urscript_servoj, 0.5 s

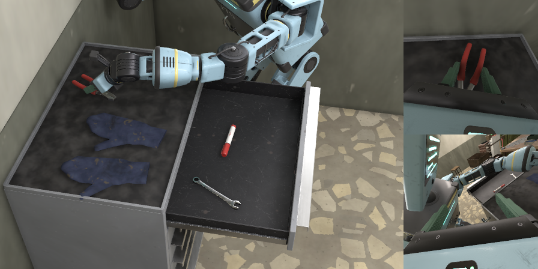R joints 101 13 -8 98 -61 103 -5, 410 -94 394, -36 89 -29, 93 32 -18, 110. L joints 124 22 -88 52 -56 57 -44, 730 79 156, 29 -69 -66, -92 -40 2, 50. Torso joints 366. Camera 1243 1471 1382, -39 -59 -71, -83 56 -1
servoj([1.7547, 0.2189, -0.1328, 1.7169, -1.0701, 1.7904, -0.0837]) # right
rq_move(0) # right
servoj([2.1641, 0.3908, -1.5439, 0.9156, -0.9823, 0.9962, -0.7756]) # left
rq_move(140) # left
set_torso([0.366])

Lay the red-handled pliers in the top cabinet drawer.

servoj([1.7573, 0.2188, -0.1329, 1.7160, -1.0696, 1.7905, -0.0831]) # right
servoj([2.3412, 0.7593, -1.7487, 1.4929, -1.2613, 0.7367, -0.1609]) # left
rq_move(160) # left
